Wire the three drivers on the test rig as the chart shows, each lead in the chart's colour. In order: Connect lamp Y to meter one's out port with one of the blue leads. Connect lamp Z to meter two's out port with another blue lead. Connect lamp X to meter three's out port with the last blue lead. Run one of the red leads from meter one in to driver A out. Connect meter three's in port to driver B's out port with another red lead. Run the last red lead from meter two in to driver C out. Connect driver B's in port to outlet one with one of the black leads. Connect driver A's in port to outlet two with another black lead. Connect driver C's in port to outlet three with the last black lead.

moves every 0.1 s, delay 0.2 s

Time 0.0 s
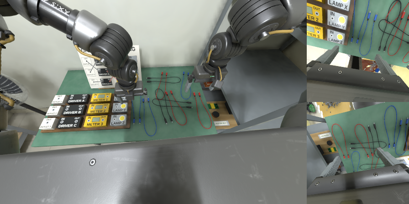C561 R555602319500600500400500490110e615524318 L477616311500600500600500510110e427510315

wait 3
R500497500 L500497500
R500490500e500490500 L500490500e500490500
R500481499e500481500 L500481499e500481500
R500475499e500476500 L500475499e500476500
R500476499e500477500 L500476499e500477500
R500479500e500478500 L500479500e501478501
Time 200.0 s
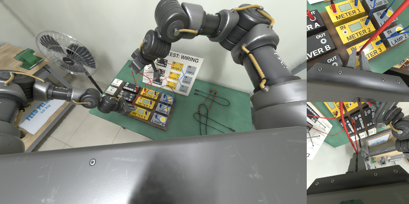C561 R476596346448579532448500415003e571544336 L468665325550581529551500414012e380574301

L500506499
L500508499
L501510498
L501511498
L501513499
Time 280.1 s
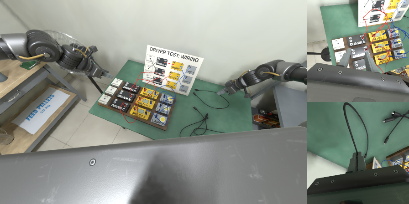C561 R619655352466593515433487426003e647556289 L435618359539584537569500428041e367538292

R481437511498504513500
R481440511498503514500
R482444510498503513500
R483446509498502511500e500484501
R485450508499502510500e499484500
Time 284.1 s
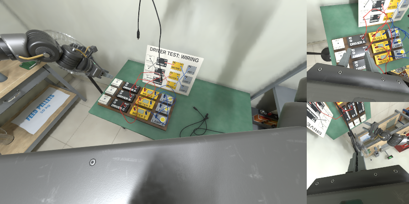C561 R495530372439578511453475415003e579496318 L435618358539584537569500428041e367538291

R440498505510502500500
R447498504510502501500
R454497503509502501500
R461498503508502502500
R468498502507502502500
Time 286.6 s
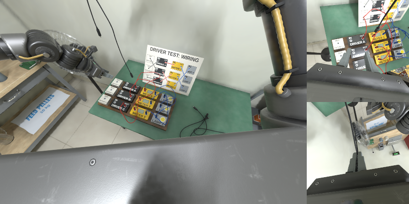C561 R444529375439571537448500415003e536497313 L436618359539584537569500428041e367538291

hold
hold
hold
hold
hold
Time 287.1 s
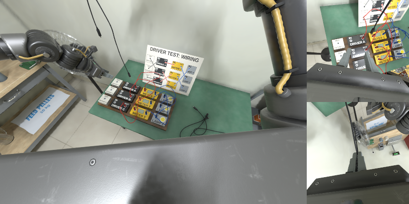C561 R444529375439571537448500415003e536497313 L436618359539584537569500428041e367538291

hold
hold
hold
hold
hold
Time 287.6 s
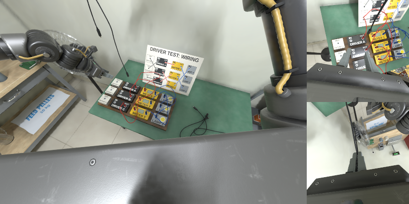C561 R444529375439571537448500415003e536497313 L436618359539584537569500428041e367538291

hold
hold
hold
hold
hold
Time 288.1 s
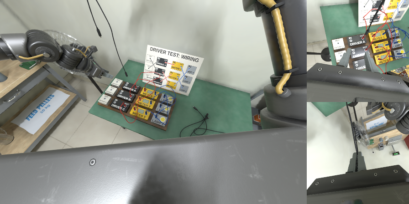C561 R444529375439571537448500415003e536497313 L436618359539584537569500428041e367538291

hold
hold
hold
hold
hold
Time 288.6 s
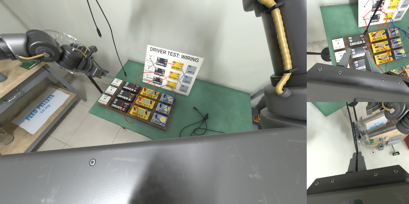C561 R444529375439571537448500415003e536497313 L436618359539584537569500428041e367538291

hold
hold
hold
hold
hold
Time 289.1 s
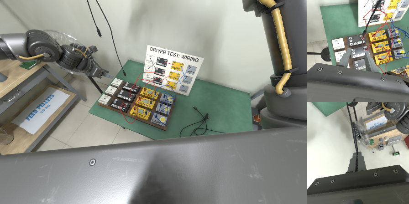C561 R444529375439571537448500415003e536497313 L436618359539584537569500428041e367538291

hold
hold
hold
hold
hold
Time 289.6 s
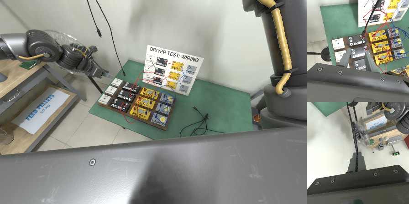C561 R444529375439571537448500415003e536497313 L436618359539584537569500428041e367538291

hold
hold
hold
hold
hold
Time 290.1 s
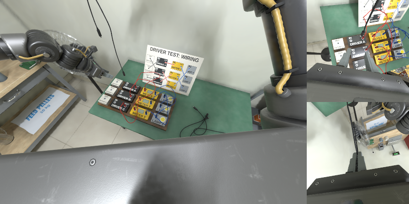C561 R444529375439571537448500415003e536497313 L436618359539584537569500428041e367538291

hold
hold
hold
hold
hold
L503502501
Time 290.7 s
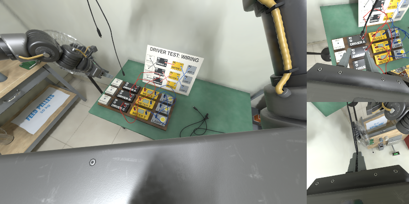C561 R444529375439571537448500415003e536497313 L436618359539584537569500428041e367538291

L506505503
L512510506
L516514509
L518517511
L517517511501500500500
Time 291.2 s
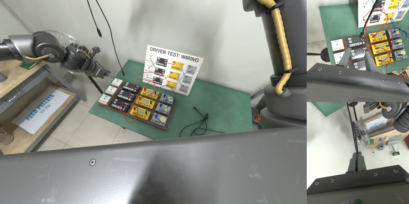C561 R444529375440571537448500415003e536497314 L439621361539584537569500428041e369539294

L513513508
L509508504
L504503501
L502500499
hold
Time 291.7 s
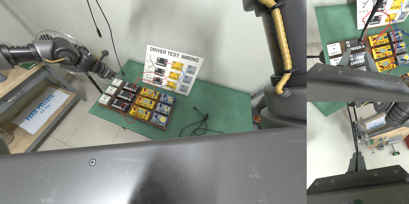C561 R444529375439571537448499415003e536497313 L445628365539584537569500428041e375544300

hold
hold
hold
hold
L501500499
L502500500
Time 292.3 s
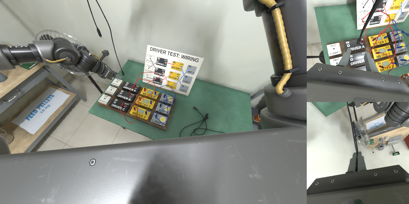C561 R444529375439571537448500415003e536496313 L445628365539584538569500428041e375544300

L502500501500500500497
L503501504
L504502506
L507502507500500500497
L510501508500500500492
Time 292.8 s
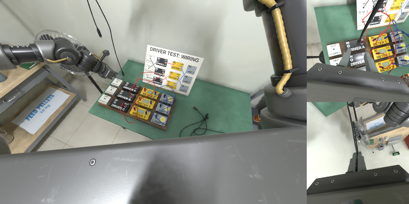C561 R444529375439571537448500415003e536496313 L445628366539584538569500428038e376545301

L511500509e512499509
L511500509e512499509
L510500508e511499508
L508500505
L504499502
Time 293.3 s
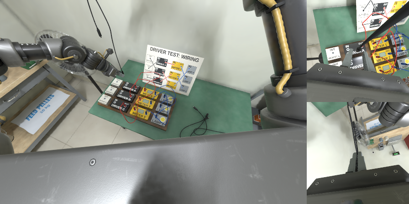C561 R444529375439571537448500415003e536496313 L449629371539584537569500427030e381545305

L501499500
hold
L500500499500500500470
L501500499
hold
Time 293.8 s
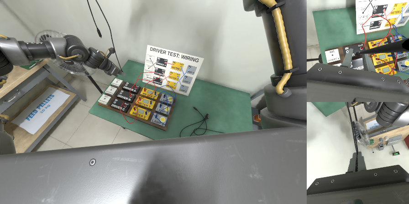C561 R444529375439571537448500415003e536497313 L451629372539584537569500428030e383545306

hold
hold
hold
hold
hold
hold
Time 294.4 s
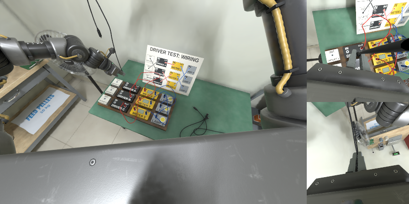C561 R444529375439571537448500415003e536497313 L451629372539584537569500428012e383545306

hold
L501499498
hold
hold
L501499499
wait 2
R502507498500500499500 L499504497500501500500
R504516499499500498500 L496511495500503500500
R506531499497500496500 L491522492500505500500
R508542500496499494500 L488531489500507500500
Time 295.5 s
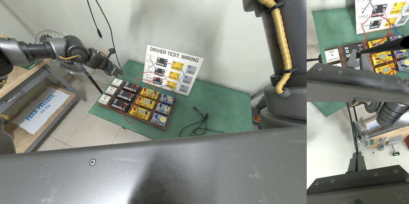C561 R444531375440571537448500415003e536497314 L451630372540584537568500427012e383546306

R509551500496499493500 L485536487500509500500
R509553501496500493500 L482535486501509500500e490520492
R510554500496500493500 L480532484501509499500e489516491
R510553499496500494500 L480527483501508499500
R511553498497500495500e503522512 L483523485501506500500
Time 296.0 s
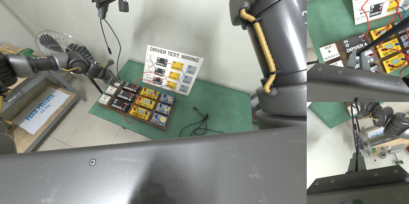C561 R448554375448579531448500414003e537505319 L444646366545584532558500418012e379554303

R511553498498500495500 L490520490500504500500
R511551499498500495500 L496520495
R510547500498501496500 L500518498
R507536500499501497500 L501514500
R505523499 L501508500
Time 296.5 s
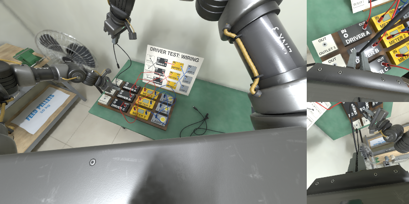C561 R453580376455585527448500414003e538517325 L438657361548583528551500414012e376561300

R503510499500500499500 L500504499
hold
R501499497
hold
L501499499
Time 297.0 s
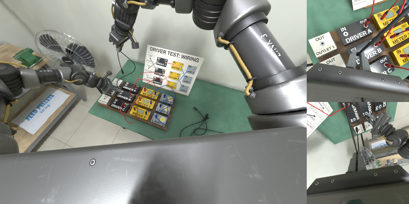C561 R454589376458587527448501415003e538522327 L438661361548583528551500414012e376564300

hold
hold
L501504500
R501500499 L501508499
L501509498
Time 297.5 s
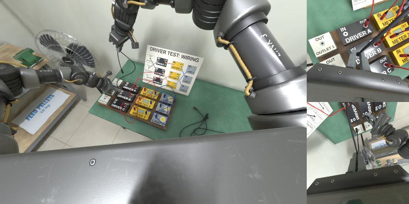C561 R454589376458587527448501415003e538522327 L438661361548583528551500414012e377564300

L501508499
L500507499
L500506499
L501505499
L501506499
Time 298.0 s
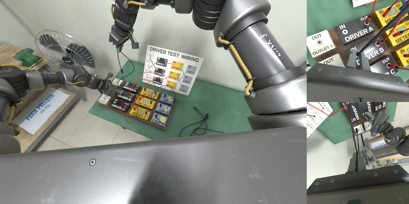C561 R454589376458587527448501415003e538522327 L438665361548583528551500414012e378567300

L501506499
L500506498
L500506498500500500500
L500508498
L500509498
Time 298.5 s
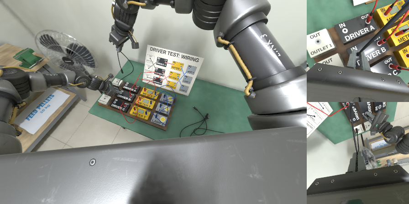C561 R454589376458587527448501415003e538522327 L438667362548583528551500414012e378569301

L500510498
L499511498
L499511497
L499508497
hold
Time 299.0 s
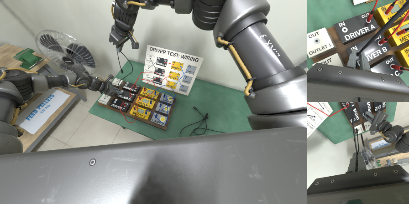C561 R454589376458587527448501415003e538523328 L437669362548583529551500414012e378571301

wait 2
L500504498
L500501498
L500499498
L500498498
hold
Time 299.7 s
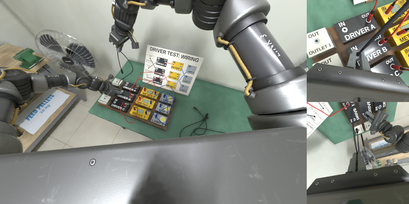C561 R454589376458587527448501415003e538523327 L437669362548583529551500414012e378570300

hold
hold
hold
L500498498500500500510
L500498498500500500508
hold
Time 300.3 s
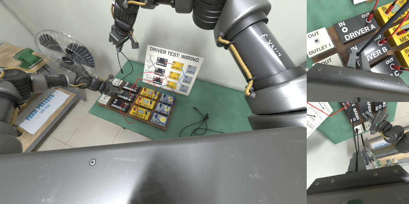C561 R454589375458587527448501415003e538522327 L438669361548583528551500414012e378570300

hold
L501499499500500500510
hold
L501500500500500500519
L500498499e501496502
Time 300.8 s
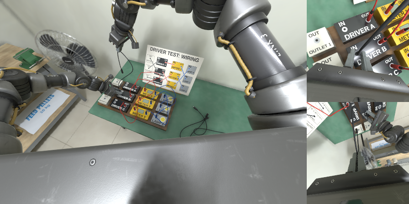C561 R454589376458587527448501415003e539522327 L437668361548583528551500414020e378570300

L499494498
L496484497
L493474495
L491465494
L491459494500499500500
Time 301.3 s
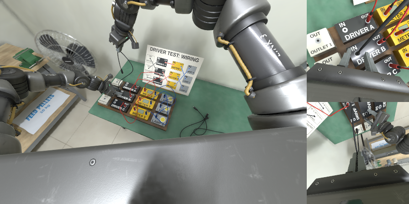C561 R454589376458587527448501415003e538523327 L437667361548583528551500414039e377567300

L498455501499496500500e490470494
L507452512499492501500e500468502
L516452520499489501500e509470510
L521454523500488501500
L520461521500489500500
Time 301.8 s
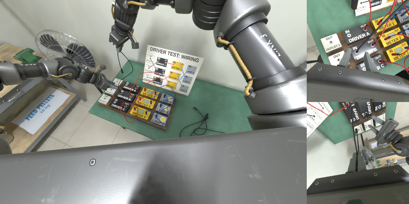C561 R454589376458587527448501415003e539522328 L435645362546583531556500417039e372554297

L513474514500492500500
L506485507500496500500
L502493502
hold
hold
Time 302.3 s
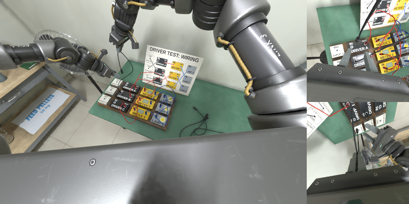C561 R454589376458587527448501415003e538523327 L441629370540584537569500427039e376545300

hold
hold
hold
hold
L501500499
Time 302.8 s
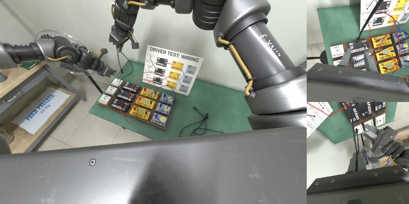C561 R454589376458587527448501415003e538523327 L442629370540584537569500427039e376545301

hold
hold
L501500499500499501500
L502501501500496501500
L503502503500493500500
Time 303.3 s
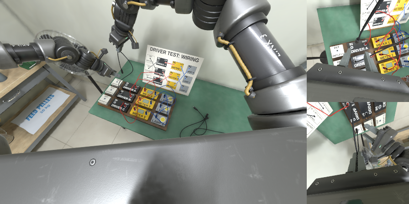C561 R454589376458587527448501415003e538523327 L442629370540584537568500427039e376545301

L505503505501490500500
L506504506501488500495
L508503508500490500500
L509501510500494500491
L510501511
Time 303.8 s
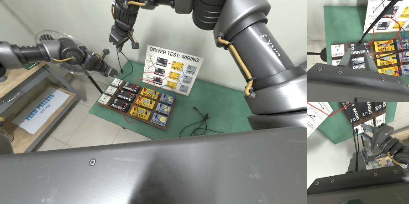C561 R454589376458587527448501415003e538523327 L443631373533584543579500438039e379546303

L509501511
L508501509
L506500506e508497505
hold
hold
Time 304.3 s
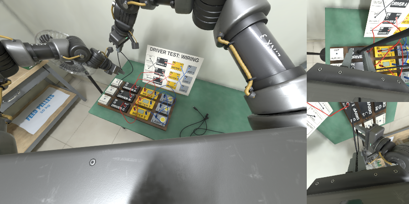C561 R454589376458587527448501415003e538523327 L447631378532584544581500441030e384548307

hold
L501499499500500500470
hold
hold
hold
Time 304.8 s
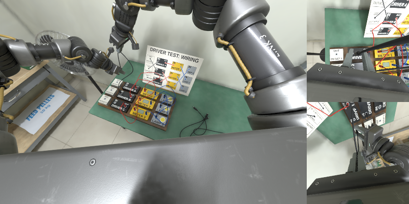C561 R454590376458587527448501415003e539523327 L448632379532584544581500441021e385548308

hold
hold
hold
L500499499
hold
L500499498
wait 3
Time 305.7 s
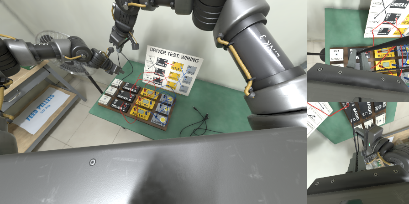C561 R454590376458587527448501415003e538523327 L448632379532584544581500441012e385547308

hold
R499508500500499502500 L496505502499502500500
R496519501501498503500 L490512505498504500500
R493537504503496505500 L479522510498507500500
R489550507504494507500e507539509 L471530514498510500500
R486558510504494509500e504547508 L464535517498512500500
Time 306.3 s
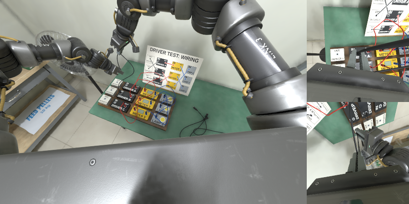C561 R453593376456586527449500414003e539526329 L446634380533584542579499439012e385549308

R485556511504494510500 L463533518500512500500
R486552509504494509500 L466529517503510500500
R490545506504495508500 L473526513504508500500
R497541501503495506500 L482525507503505500500
R504536498503496505500 L492523502
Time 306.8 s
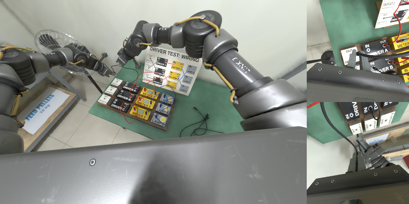C561 R447619380442577526458499409003e540547331 L429649388541585534566498425012e388559308

R507528497502498504500 L499519499501501500500
R506518497501499503500 L501512500
R503508498 L501506499
hold
hold
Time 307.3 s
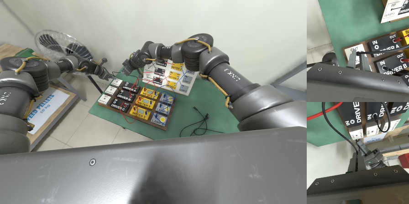C561 R447635381434571526463499407003e542562331 L424659390543584534562500421012e392568310

hold
hold
L501499499
L501500499
R501500499 L501505499
